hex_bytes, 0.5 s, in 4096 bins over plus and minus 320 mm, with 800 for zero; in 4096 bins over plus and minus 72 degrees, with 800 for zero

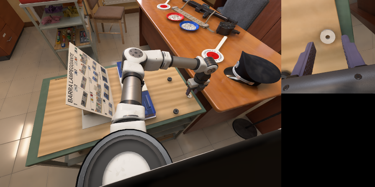R 319 617 428, 0 100 0, 97 0 26, 46. Base. Camera 668, 0 83 56, 100 0 0

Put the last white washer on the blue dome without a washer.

8007FD885800800800950800800800
